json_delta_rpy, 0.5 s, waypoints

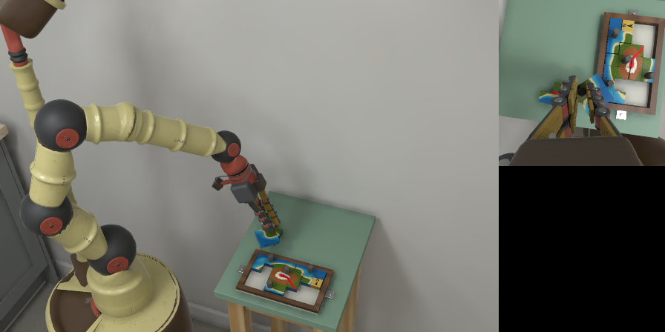R 453 -59 105, 31 -23 -92, -62 -78 -1, 13. Camera -56 -1113 1313, 30 70 -65, 90 -44 -5

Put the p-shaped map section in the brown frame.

{"arm": {"position": {"x": -58.7, "y": -78.9, "z": -5.4}, "rotation": {"roll": -0.3, "pitch": 0.2, "yaw": -34.6}, "grip": 0.00}}
